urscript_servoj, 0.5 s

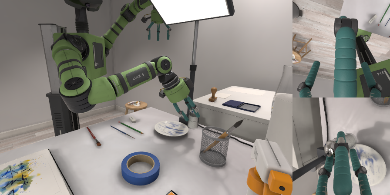R joints 39 53 -32 104 52 -75 49, 582 -299 104, 56 11 -82, -22 -94 -27, 40. L joints 143 9 -119 70 -36 95 -130, 455 36 404, 0 0 -100, 0 -100 0, 102. Torso joints 656. Camera 430 -883 336, -4 96 -27, 100 5 0
servoj([0.6859, 0.9181, -0.5655, 1.8079, 0.9118, -1.3152, 0.8570]) # right
rq_move(156) # right
servoj([2.4897, 0.1547, -2.0795, 1.2242, -0.6316, 1.6606, -2.2726]) # left
rq_move(0) # left
set_torso([0.656])

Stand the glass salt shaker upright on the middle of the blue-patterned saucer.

servoj([0.4673, 1.0905, -0.5053, 2.1232, 1.0021, -1.2007, 0.8315]) # right
rq_move(180) # right
servoj([2.4907, 0.1556, -2.0798, 1.2267, -0.6326, 1.6589, -2.2717]) # left
